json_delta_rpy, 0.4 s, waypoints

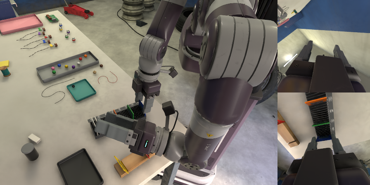R 216 312 56, 8 8 -99, 73 -69 0, 49. L 249 514 182, 98 6 17, -15 78 60, 72. Camera 85 765 559, 23 -69 -69, -94 -33 2

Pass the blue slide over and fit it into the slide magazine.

{"right": {"position": {"x": 0.4, "y": -0.3, "z": -4.7}, "rotation": {"roll": 0.1, "pitch": 0.0, "yaw": 0.0}, "grip": 0.46}}
